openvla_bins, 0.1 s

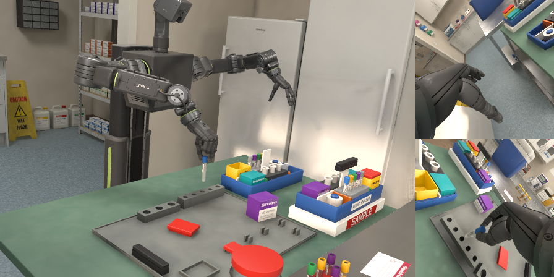R -7 58 1307, -9 96 27, 91 18 -36, 5, tips 13 26 104, 14 50 105, 5 37 54, -8 35 49, -18 34 44. L 322 -164 1917, -9 96 27, -82 -22 53, 81, tips 13 10 103, 18 -89 104, 3 -90 105, -11 -90 102, -24 -88 86. Base. Camera 552, 9 -96 -27

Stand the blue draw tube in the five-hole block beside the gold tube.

132 116 130 128 128 128 0 128 128 128 128 128 128 128 128 128 128 128 128 128 128 128 128 128 128 128 128 128 255 128 128 128 128 128 128 128 128 128 128 128 128 128 128 128 128 128 128
